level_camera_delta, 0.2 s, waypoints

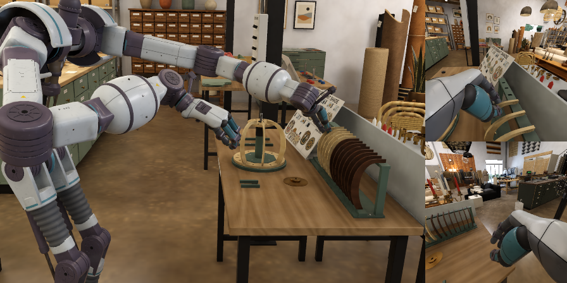R 58 374 1263, 44 82 36, 70 -6 -71, 14, tips 21 41 153, 34 75 155, 9 75 155. L 471 438 1666, 58 81 13, 9 9 -99, 0, tips 22 -46 154, 30 -67 154, 5 -67 153. Base. Camera 1437, 1 29 96, 100 -2 0

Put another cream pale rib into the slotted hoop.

R500500500500500500499t500500500i500500500m500500500 L500500500500500500499t500486496i499507497m501506497 B500500500
